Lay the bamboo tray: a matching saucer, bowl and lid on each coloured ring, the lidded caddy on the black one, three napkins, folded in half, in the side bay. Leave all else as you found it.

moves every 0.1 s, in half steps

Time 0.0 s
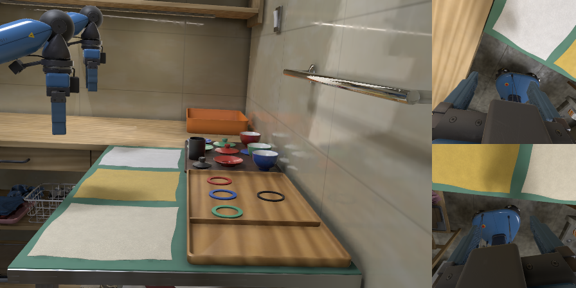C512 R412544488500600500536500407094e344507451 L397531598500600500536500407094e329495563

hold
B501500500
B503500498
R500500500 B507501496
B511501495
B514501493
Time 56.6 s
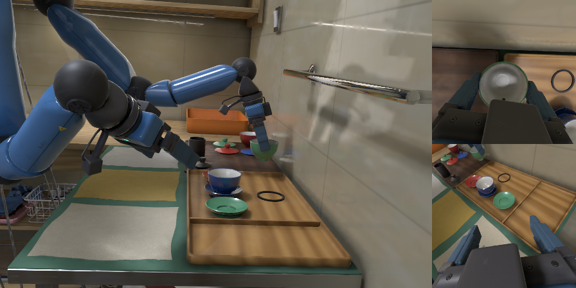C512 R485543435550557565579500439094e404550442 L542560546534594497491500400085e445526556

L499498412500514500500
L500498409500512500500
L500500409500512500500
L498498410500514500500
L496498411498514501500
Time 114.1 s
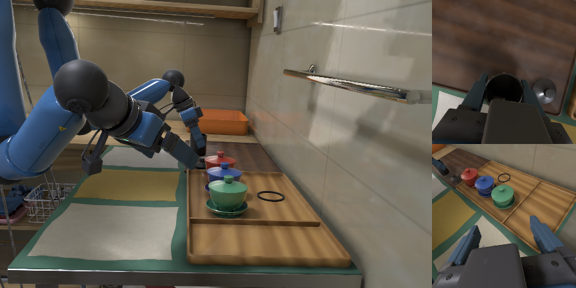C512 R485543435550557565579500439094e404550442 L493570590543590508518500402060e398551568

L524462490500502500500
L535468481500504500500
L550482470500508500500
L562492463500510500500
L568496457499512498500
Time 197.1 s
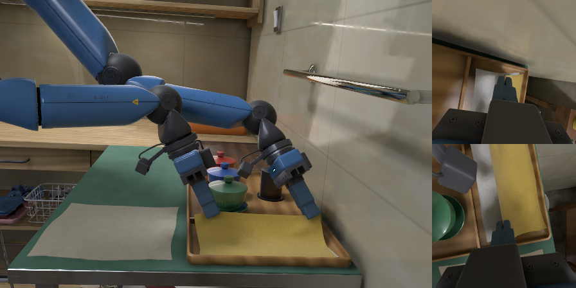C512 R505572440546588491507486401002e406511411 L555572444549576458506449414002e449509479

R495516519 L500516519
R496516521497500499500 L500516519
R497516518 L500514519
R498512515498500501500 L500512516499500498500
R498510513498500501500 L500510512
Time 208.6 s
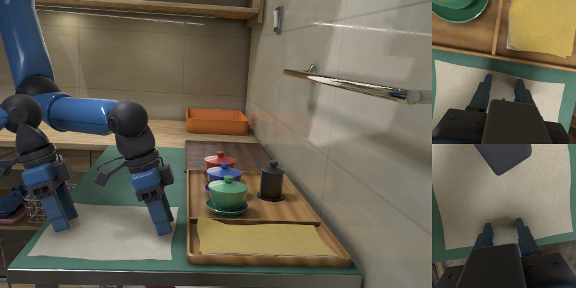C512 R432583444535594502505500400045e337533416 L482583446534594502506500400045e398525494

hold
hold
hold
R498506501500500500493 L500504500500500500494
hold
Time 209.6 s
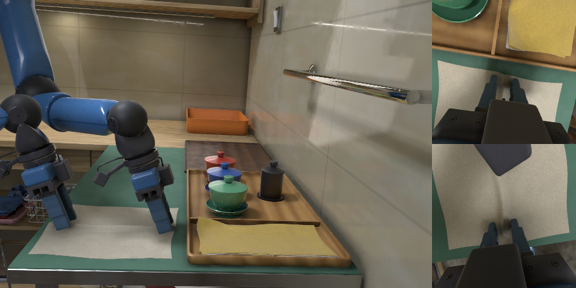C512 R432583444535594502505500400028e337533416 L482583446535594502506500400027e398526494

hold
R500506500501500502494 L500504500501500502494
hold
hold
hold
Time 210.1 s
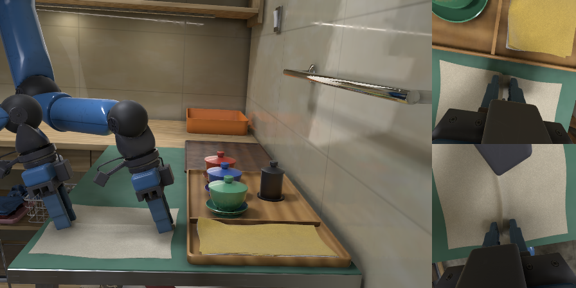C512 R432583443534594502505500400022e337533416 L482583446534594502506500400022e399525494

R498506501500500500493 L501504502500500500494
hold
hold
hold
R498506501501498502494 L499504503500500500494
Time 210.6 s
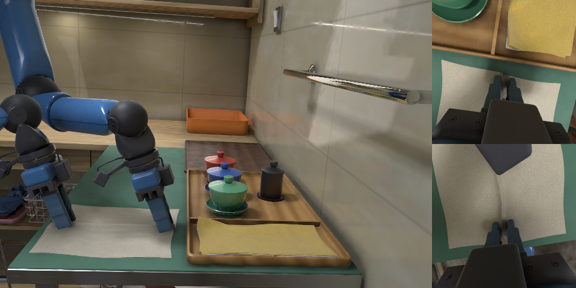C512 R432583443535594502505500400016e337533416 L482583446534594502506500400016e399525494

hold
hold
hold
R498506501500500500497 L500504500501500502497
hold
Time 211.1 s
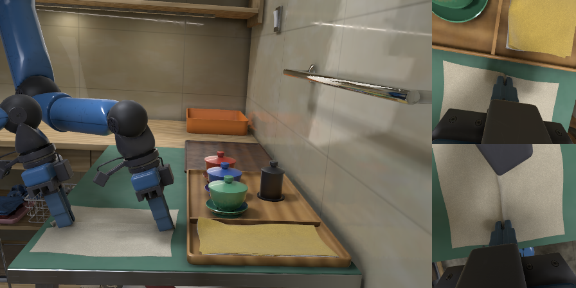C512 R432583444535594502506500400005e336533416 L482583446534594502506500400004e399525494

L501504502500500500504
R500506500499500503495 L499504503500500500495
hold
hold
R499506498
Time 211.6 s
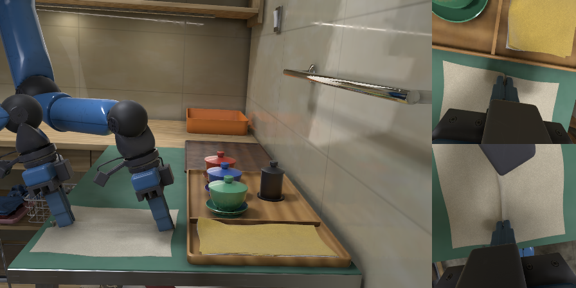C512 R432583444534594502506500400002e337533416 L482583446534594502506500400003e398525494

hold
hold
hold
hold
hold
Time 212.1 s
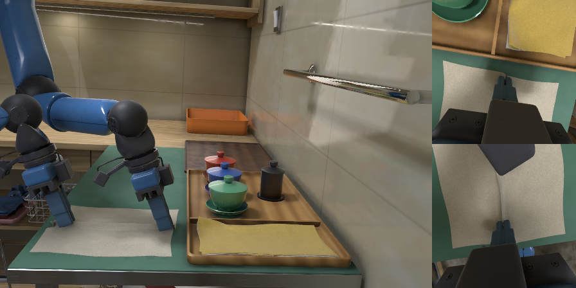C512 R432583444535594502506500400002e337533416 L482583446534594502506500400002e398525494

hold
R499498498 L501496502498500501500
R499488498500500500500 L501488502
R500476500 L500476500496500498500
R500468500 L500466500493500497500
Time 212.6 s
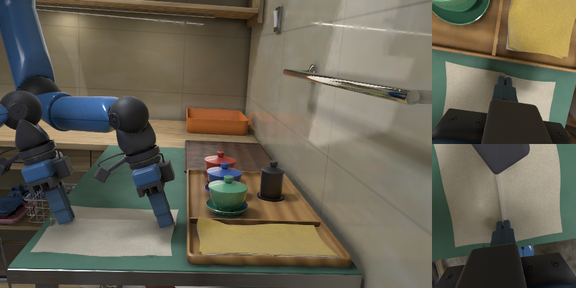C512 R432580444535594502506500400002e337533416 L482580446535594500506498400002e398526495

R499462498 L500460500492500498500
R499458498501500497500 L500460500493500500500
R500458500 L500460500493500497500
R502460499499500498500 L500458500492500498500
R501458497499500498500 L502458499491498496500
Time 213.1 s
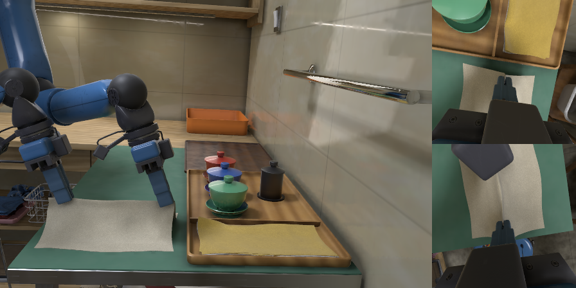C512 R432569443536593502506500400002e337533416 L482569446536593493506491401002e396527497

R501458497 L502458499491498496500
R501458497501498497500 L502458499489498497500
R502458496 L502460499489498497500
R503460493501500497500 L502460496488498496500
R504460491500500496500 L504460495487498494500
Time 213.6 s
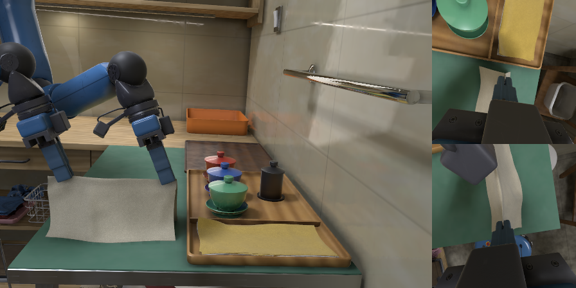C512 R432558442538592503507501400002e339533417 L482557446540590485507480402002e396527498

R504460488 L507462491487498494500
R507462484500498496500 L508462486488498496500
R510464482 L510462482487498494500
R511466479501500497500 L511466479487498494500
R511470479501500497500 L511472479490500494500
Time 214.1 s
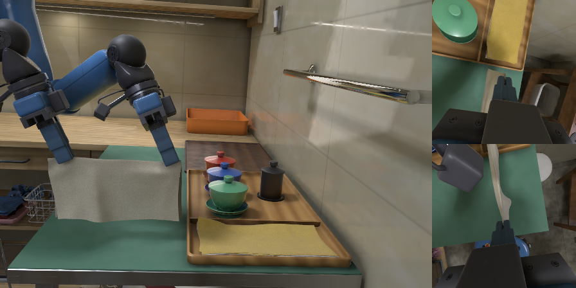C512 R435547438542591504508500400002e343533417 L485547442545586475508468406002e397527498

R511476479500500496500 L510476482492500495500
R509482483 L510482485492498495500
R504488488 L506488487493498497500
R501494495 L503494493
hold
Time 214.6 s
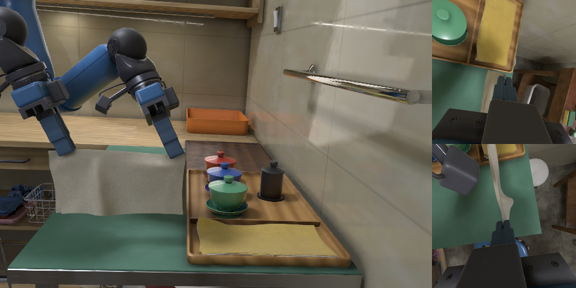C512 R437543434544590504508500400002e345532417 L487543438548583470508462408002e398526497

hold
hold
hold
R498500501
L501500502
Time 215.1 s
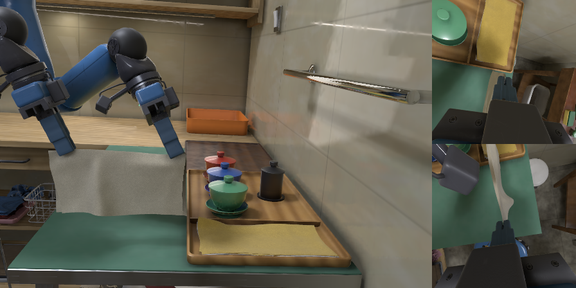C512 R437543434544590504508500400002e345532417 L487543438548583470508462408002e398526497

R498500501
hold
hold
hold
hold
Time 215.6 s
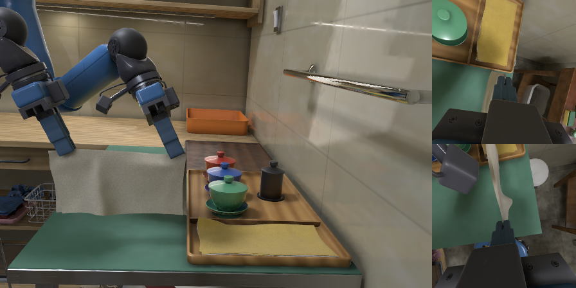C512 R437543434544590504508500400002e345532417 L487543438548583470508463408002e398526497

B503498500
B509493500
B517488500
B524484500
B529480500
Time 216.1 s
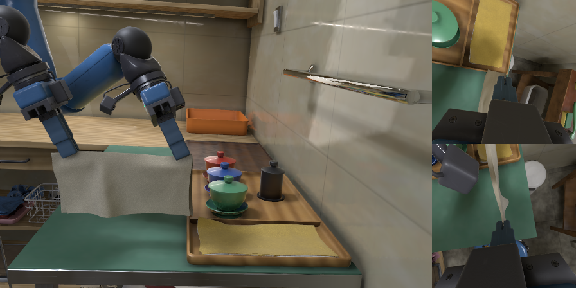C512 R441543428544590503508500400002e350532410 L491542432548583470507462408002e403526490

B531477501
B532477501
B530479500
B526481500
B522485500
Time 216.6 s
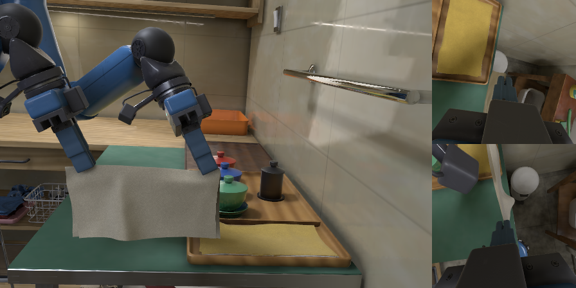C512 R453543410543590504508500400002e361532393 L503543415548583471508463408002e414526473

B516489500
B508494500
hold
hold
L496496505
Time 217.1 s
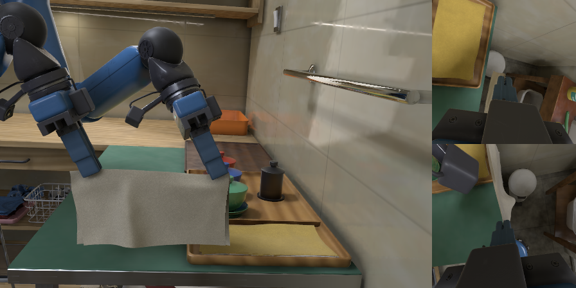C512 R456543406544590504508500400002e364532389 L506543411548583470508463408002e418526469

hold
hold
hold
hold
hold
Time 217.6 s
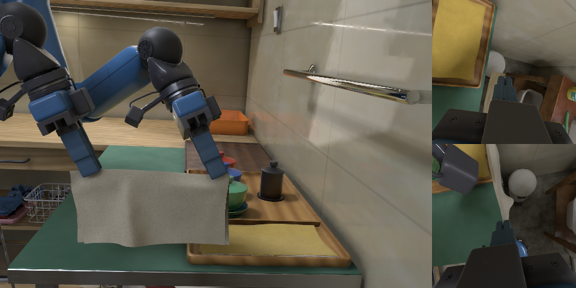C512 R456543406544590504508500400002e364532389 L506543411548583470508463408002e417526469

hold
hold
hold
hold
hold
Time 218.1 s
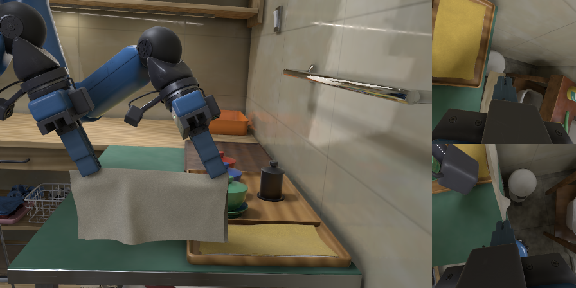C512 R456543406544590504508500400002e364532389 L506543411548583470508463408002e417526469

hold
hold
hold
hold
hold
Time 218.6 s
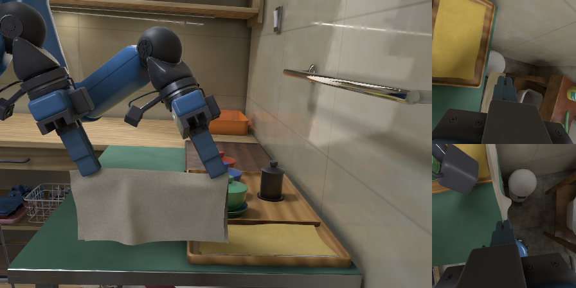C512 R456543406544590504508500400002e364532389 L506543411548583470508463408002e417526469

hold
hold
R507500500 L507500500
R518500499 L516500500
R527500498 L528500500
